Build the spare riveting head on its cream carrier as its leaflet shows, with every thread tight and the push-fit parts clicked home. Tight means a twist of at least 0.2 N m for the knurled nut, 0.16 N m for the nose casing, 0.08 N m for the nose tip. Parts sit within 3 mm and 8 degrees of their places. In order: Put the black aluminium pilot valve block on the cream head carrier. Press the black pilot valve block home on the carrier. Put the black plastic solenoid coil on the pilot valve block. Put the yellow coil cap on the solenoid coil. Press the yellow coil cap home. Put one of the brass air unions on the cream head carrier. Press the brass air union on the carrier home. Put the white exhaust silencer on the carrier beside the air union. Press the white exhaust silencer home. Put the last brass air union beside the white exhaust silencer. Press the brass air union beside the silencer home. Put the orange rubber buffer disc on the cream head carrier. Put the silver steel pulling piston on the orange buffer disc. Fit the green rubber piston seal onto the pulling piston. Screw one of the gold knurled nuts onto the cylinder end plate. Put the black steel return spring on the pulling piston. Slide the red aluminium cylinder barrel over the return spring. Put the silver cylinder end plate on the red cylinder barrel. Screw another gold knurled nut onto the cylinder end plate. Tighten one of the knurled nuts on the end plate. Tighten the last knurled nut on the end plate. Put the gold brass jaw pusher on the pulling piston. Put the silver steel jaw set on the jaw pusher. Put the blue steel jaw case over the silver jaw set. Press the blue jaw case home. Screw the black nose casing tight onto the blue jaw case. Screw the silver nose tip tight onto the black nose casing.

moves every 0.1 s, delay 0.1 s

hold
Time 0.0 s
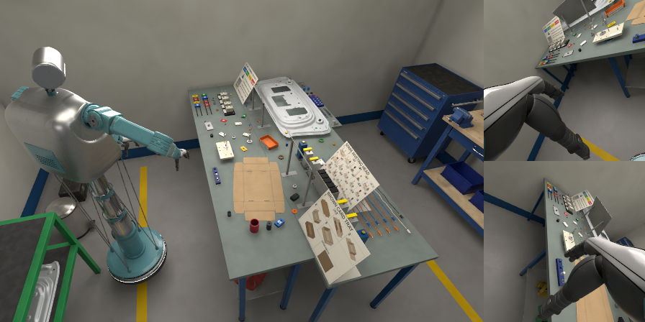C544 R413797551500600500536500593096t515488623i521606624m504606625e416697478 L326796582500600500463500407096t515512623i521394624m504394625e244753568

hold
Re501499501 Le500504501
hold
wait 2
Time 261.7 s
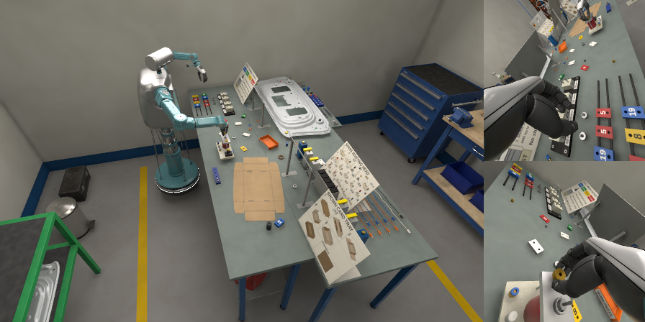C544 R473834676499600505551496586017t515530624i525562626m507561625e398771625 L414809853501600499420501561028t515475625i524432626m506432625e326762883

R500500500500536500500t502509498
R500500501500534500500i498494498m500498499
R500500501500534500500t502507498m500499499
R500500501501534499500t502506499i499495499
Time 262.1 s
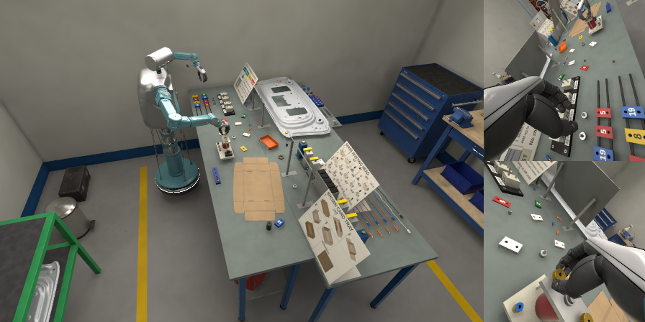C544 R473834676502600503587497549017t515529624i524562626m506561625e393768623 L414809853501600499420501561028t515475625i524432626m506432625e327762883

R501500501501535499500i499496499m500499500
R501500501500527500500t501503499i500498499
Rt500501500i500501500m500500501
R503500501t501500500m500501500
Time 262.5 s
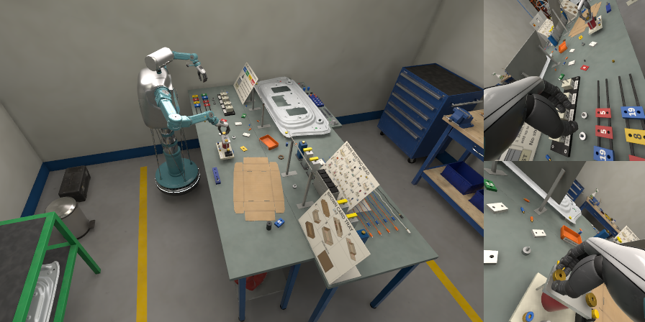C544 R473834676504600503599496510019t514528625i524562625m506561625e395770623 L414809853501600499420501561028t515475625i524432626m506432625e326762883

R505500501499501501500t501500500i500503500m500502500
R507500501498501502500t501499499i500503500m500503499
R509500501498500503500t502499499i500504500m500504500
R511500505499500503500t502496499i500509500m500510500
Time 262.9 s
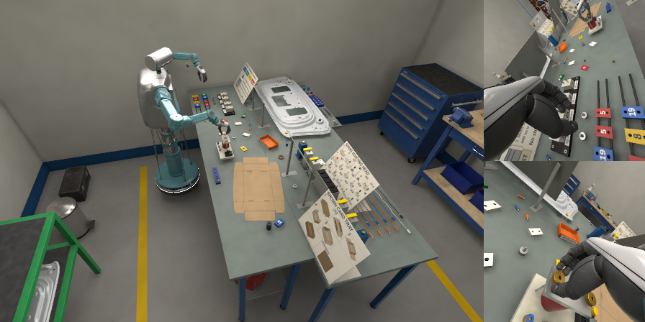C544 R474833677502600501600497509028t513522625i524565625m506564625e397771625 L414809853501600499420501561028t515475625i524432626m506432625e326762883

R512500509499500502500t503495499i500511500m500512500
R512500511499500502500m500509500
R513500509
R514500504t502507500e511501507
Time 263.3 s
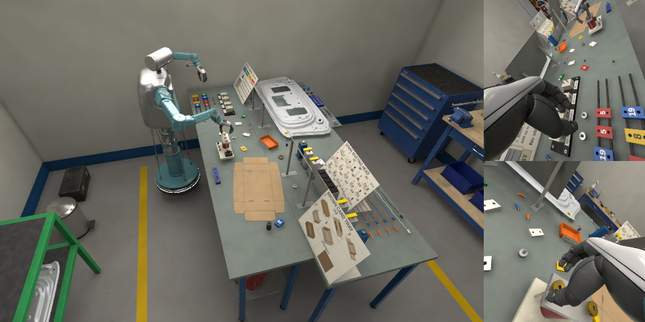C544 R478834680499600500600501510052t516509624i524576626m506575625e402773628 L414809853501600499420501561028t515475625i524432626m506432625e326762883

R516500499t501509500
R515500494t499509500
R510501490t496508499
R503501486
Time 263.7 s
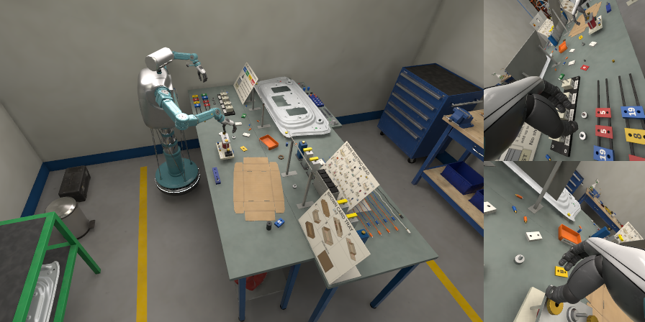C544 R484833679499600500600501509043t518518624i524576626m506576625e405773630 L414809853501600499420501561028t515475625i524432626m506432625e326763883

R496501486t496502500
R490501489t496499501
R485501492t497497501
R484501495t498492501
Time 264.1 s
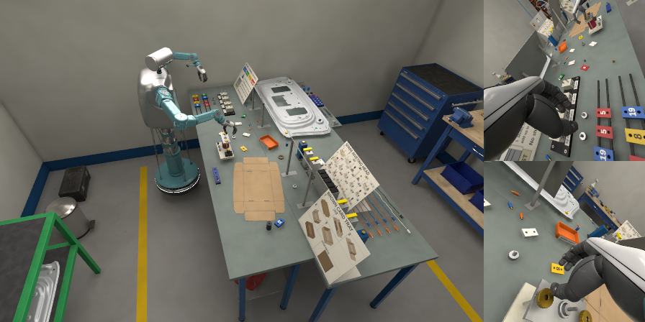C544 R482833675500600500600500509035t515526623i524576626m506576625e401772627 L415809853501600499420501561028t515475625i524432626m506432625e326763883

R485502500t500489501
R489501506t502488501
R494501511500500500500t504490501
R499500513t505493501
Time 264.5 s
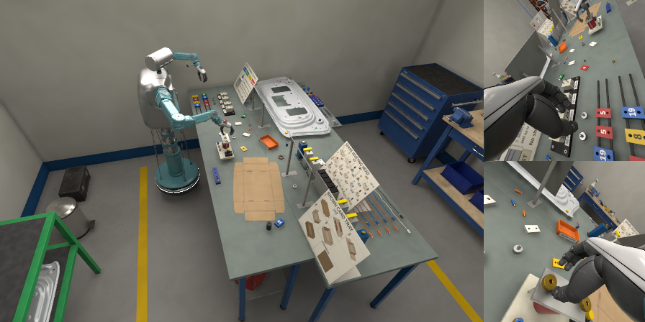C544 R477833675499600500600501509045t510516624i524576626m506576625e399771626 L414809853501600499420501561028t515475625i524432626m506432625e327763883

R503500514t506497501
R506500513t506501501
R509500511t506504500
R513500506t505508500
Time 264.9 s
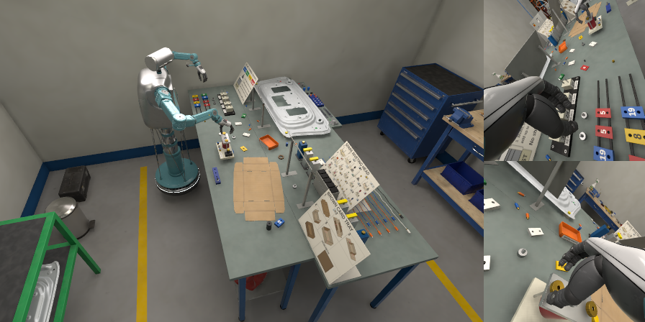C544 R478834680499600500600501510054t515507625i524576626m506576625e402773628 L414809853501600499420501561028t515475625i524432626m506432625e326763883

R516500501t503510500
R515500495t500511499
R512499491t497510499
R505499488t495507499
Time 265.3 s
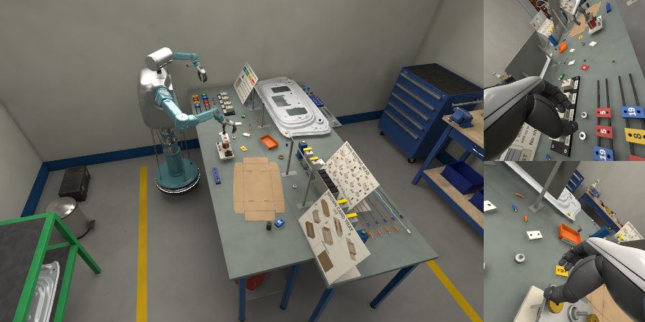C544 R484834680499600500600501509046t522516624i524576626m506576625e405774630 L414809853501600499420501561028t515475625i524432626m506432625e326763883

R497500486t493503500
R490501489t495500500
R485501491t495496501
R486501494t496492501
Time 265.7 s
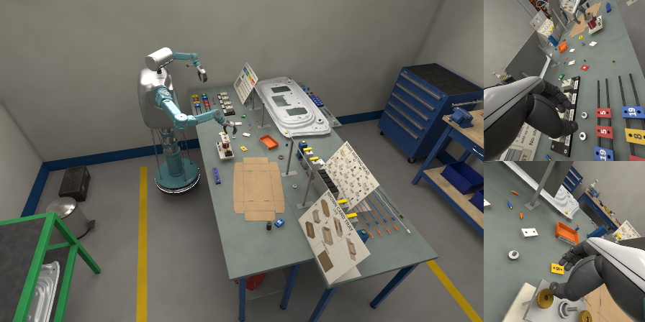C544 R482833675500600500600500509035t514527623i524576626m506576625e401772627 L415809853501600499420501561028t515475625i524432626m506432625e326763883

R491502498t499489501
Rt501488501
Rt502490501
Rt504493501
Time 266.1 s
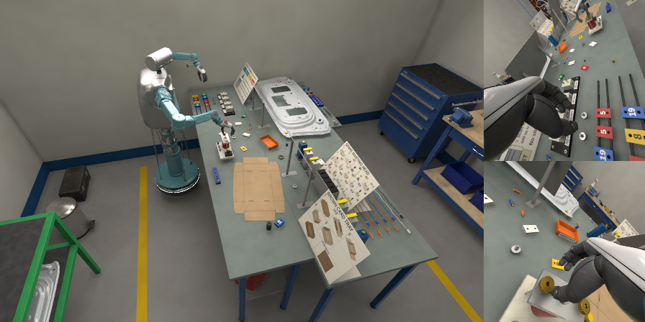C544 R479834674500600500600501509045t511516624i524576626m506576625e399772626 L414809853501600499420501561028t515475625i524432626m506432625e326763883

Rt504497500
Rt504499500
Rt504501500
R500499501t504502500
Rt504503500
Rt504504500
Rt504505500
Rt505505500
R499500502t505506500
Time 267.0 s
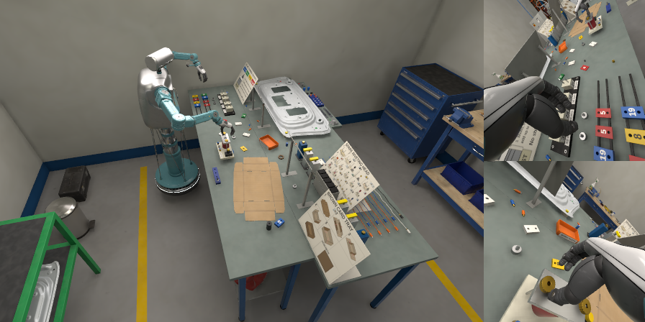C544 R479834674499600500600501510048t514513624i524576626m506576625e399772626 L414809853501600499420501561028t515475625i524432626m506432625e326763883

R496500503t505506500
R494499506t505506500
R495499509t505505500
R497500513t506504500
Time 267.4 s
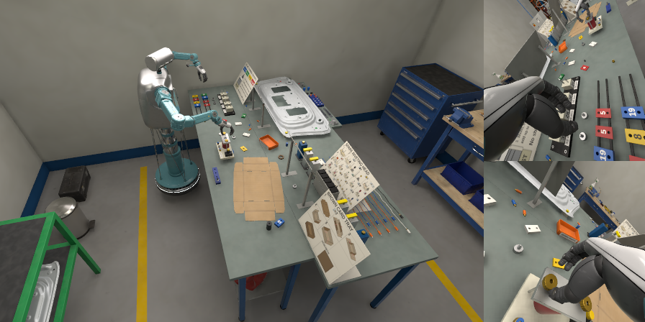C544 R477834675499600499600501510045t513516624i524576626m506576625e399771626 L414809853501600499420501561028t515475625i524432626m506432625e327763883

R501500515
R505499515t508506499
R510499512t507509499
R513500507t503510499
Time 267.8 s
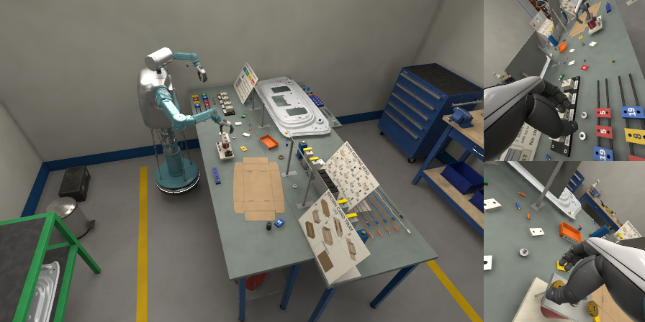C544 R478834680499600500600501510047t521515624i524576626m506576625e402773628 L414809853501600499420501561028t515475625i524432626m506432625e326763883

R514500502t499508499
R514500497t496501500
R511500493t495497500
R506500490t496496501
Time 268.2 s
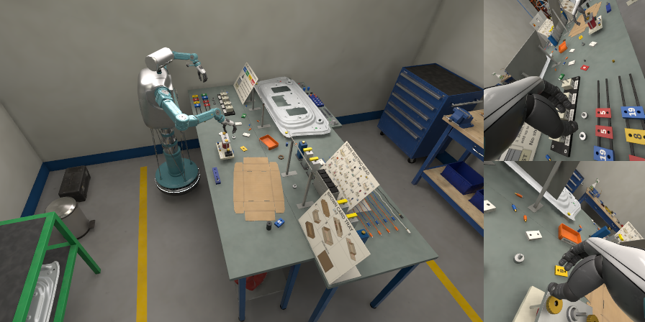C544 R484834680499600500600501509041t518521624i524577626m506576625e405774630 L414809853501600499420501561028t515475625i524432626m506432625e326763883

R499500489
R493500488t497497501
R487501490t497495500
R483502492t496492500
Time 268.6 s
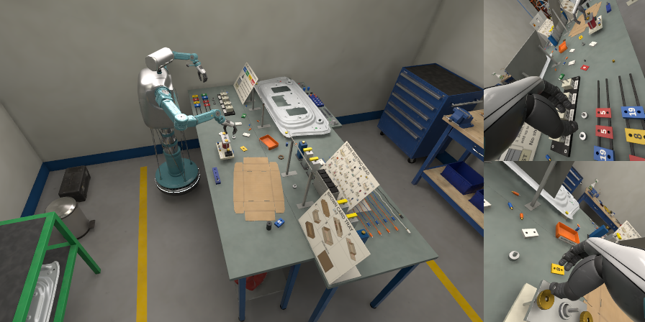C544 R483833675500600500600500509035t516526624i524577626m506576625e402773628 L415809853501600499420501561028t515475625i524432626m506432625e326763883

R483502497t497488501
R486502503t500484502
R491502509t502486501
R496501512t505492500
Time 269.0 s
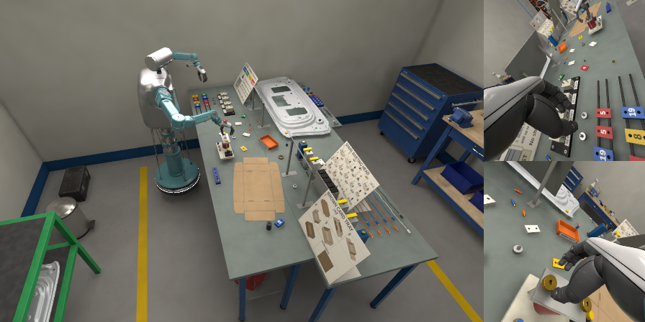C544 R477834675500600500600501509049t512513625i524576626m506576625e399772626 L414809853501600499420501561028t515475625i524432626m506432625e326763883

R501500513t504497500
R504500512t504501500
R507500510t502504500e509502506
R510500506t502507500e509501506
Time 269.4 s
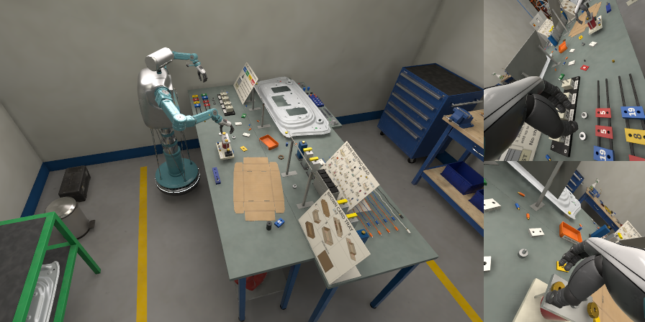C544 R479834681499600500600501509053t517509624i524577626m506576625e402773628 L414809853501600499420501561028t515475625i524432626m506432625e326762883

R514500502t500508500e509501506
R515500497t499509500
R513500492t497510500
R507501488t496509500
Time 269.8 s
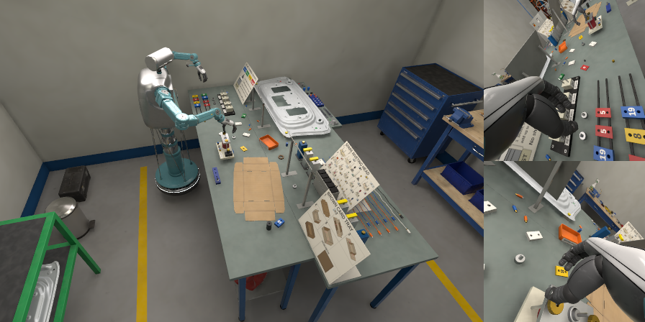C544 R484834680499600500600501509045t519516625i524577626m506576625e405774630 L414809853501600499420501561028t515475625i524432626m506432625e326763883

R499501486t495505499
R493500488t497501500
R487501490
R484501493t498495500
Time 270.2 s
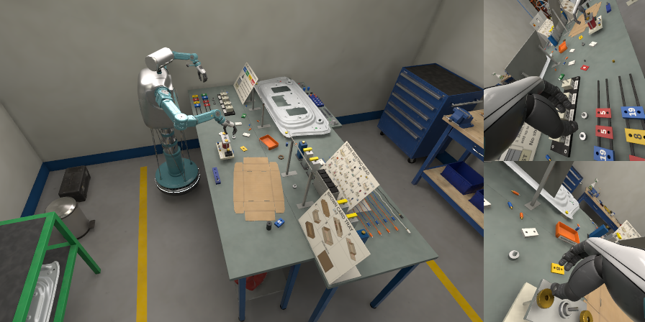C544 R482834675500600500600500509035t515526624i524577626m506576625e402772628 L414809853501600499420501561028t515475625i524432626m506432625e326763883

R484502498t499491501
R487502503t501487501
R491502509t503488501
R495501513t505490501
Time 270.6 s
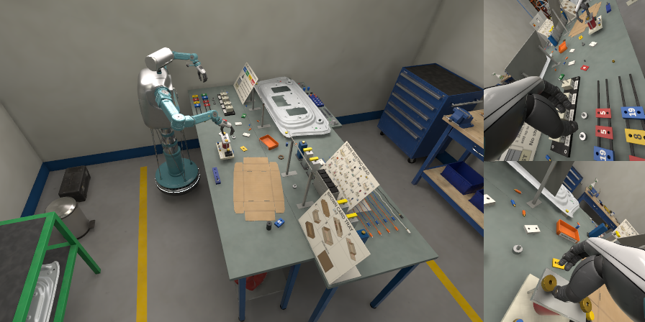C544 R477834675500600499600500509044t510517624i524577626m506576625e399771626 L414809853501600499420501561028t515475625i524432626m506432625e327763883

R500500514t507494501
R504500514t508499501
R508500512t507504500
R511500507t504506500
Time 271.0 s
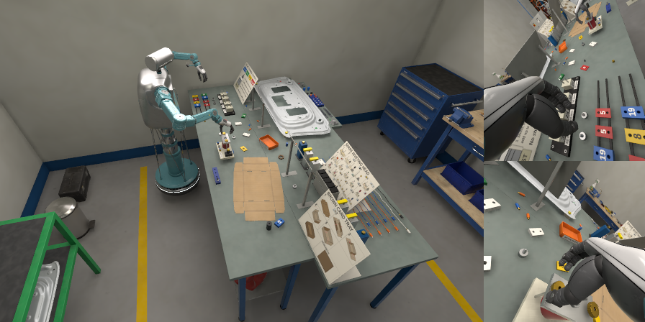C544 R478834680499600500600501509052t517509625i524577626m506576625e402773628 L414809853501600499420501561028t515475625i524432626m506432625e326763883

R514499502t501508500
R514500497t499507500
R512500493t497507499
R507500489t495504499
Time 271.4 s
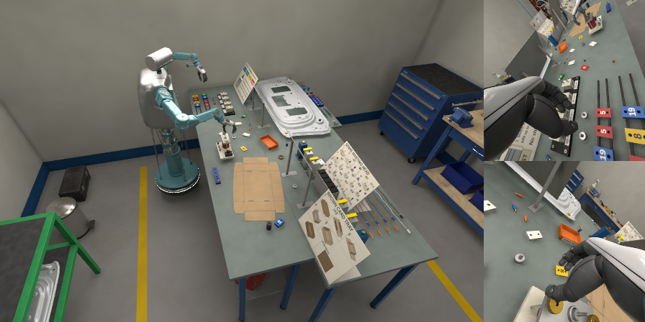C544 R484834680499600500600501509043t521518624i524577626m506576625e405774630 L414809853501600499420501561028t515475625i524432626m506432625e326763883

R500500487
R493500488t496500500
R487501490t496497500
R484502492t496494501
